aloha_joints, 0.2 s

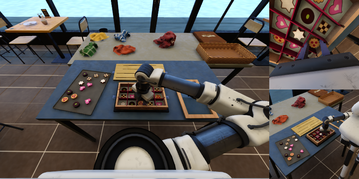R joints 79 96 -85 141 -82 88 109, 540 -39 19, 0 1 -100, -72 -69 0, 37. Torso joints 592. Base. Head 0 52. Camera 246 0 511, 62 0 -78, 0 -100 0
[1.377, 1.683, -1.484, 2.466, -1.430, 1.532, 1.895, 0.34, 0.592, 0.000, 0.000, 0.000, 0.000, 0.900]

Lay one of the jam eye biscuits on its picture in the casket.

[1.377, 1.682, -1.484, 2.466, -1.430, 1.533, 1.886, 0.46, 0.592, 0.000, 0.000, 0.000, 0.000, 0.900]
